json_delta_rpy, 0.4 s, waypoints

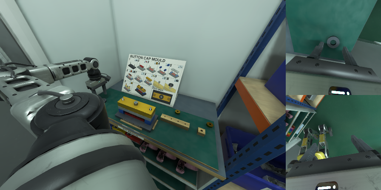R 200 -299 1053, 0 0 -100, 0 -100 0, 110. L 123 657 886, 0 0 -100, -87 -50 0, 62. Base. Head 58 35. Camera 87 75 1251, 43 69 -58, 85 -53 0

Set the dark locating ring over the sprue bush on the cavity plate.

{"left": {"position": {"x": 1.2, "y": 0.1, "z": -39.6}, "rotation": {"roll": 0.1, "pitch": 0.0, "yaw": 0.0}}, "head": {"pan": -0.1, "tilt": 0.0}}
